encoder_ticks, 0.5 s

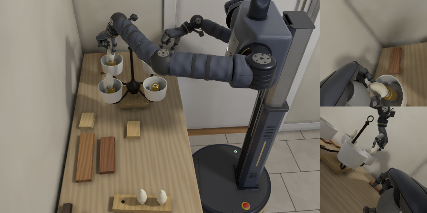R joints -29 24 35 131 79 -55 -41, 393 -324 962, 47 24 -85, 76 38 53, 32, tips 15 14 124, 15 79 126, 6 44 74, -10 40 66, -21 39 60. L joints 89 -4 -84 52 75 -59 16, 653 -147 1067, 0 0 -100, -74 67 0, 13, tips 14 -28 123, 15 -67 124, 6 -45 70, -10 -42 61, -22 -41 56. Torso joints 740. Base. Camera 390 1093 1894, 2 -72 -69, -100 -2 0
1717,2316,2447,3534,2942,1424,1584,32,15,14,124,15,79,126,6,44,74,-10,40,66,-21,39,60,3063,2000,1097,2644,2906,1378,2234,13,14,-28,123,15,-67,124,6,-45,70,-10,-42,61,-22,-41,56,740,0,0,2048

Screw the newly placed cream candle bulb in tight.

1717,2316,2446,3534,2942,1423,1584,32,15,14,124,15,79,125,6,44,75,-10,40,66,-21,40,60,3063,1999,1097,2644,2906,1378,2234,0,10,-47,119,21,-49,120,6,-45,70,-10,-42,61,-21,-41,55,740,0,0,2048
